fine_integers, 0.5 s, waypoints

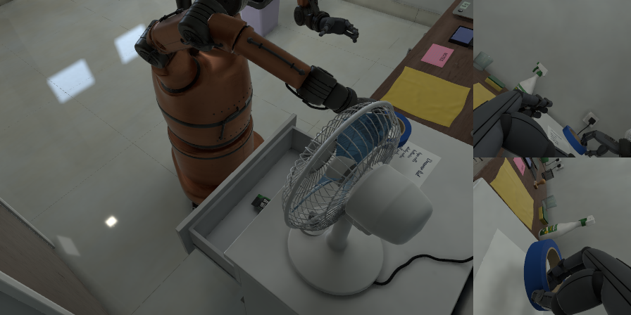R 701 -52 429, 40 2 -92, 49 84 24, 12, tips 16 25 105, 16 50 106, 4 49 105, -10 43 101. L 458 185 493, 48 -87 13, -87 -49 -7, 81, tips 13 10 103, 18 -89 104, 3 -89 105, -11 -90 102. Camera 867 -706 1094, -44 44 -78, 76 65 -7
70094,-5221,42935,7766,26328,1953,1192,1574,2485,10454,1583,4987,10586,410,4885,10472,-1005,4288,10053,45850,18479,49327,14345,-9155,17050,8060,1260,1026,10333,1775,-8897,10428,332,-8946,10526,-1057,-9014,10208

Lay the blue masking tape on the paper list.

73601,-5046,38649,7803,26258,1931,0,1774,4585,9654,1713,3478,9971,310,4485,10272,-1004,4362,10145,45819,18490,49410,14333,-9161,17048,8060,1260,1026,10333,1776,-8897,10428,332,-8946,10527,-1057,-9014,10208
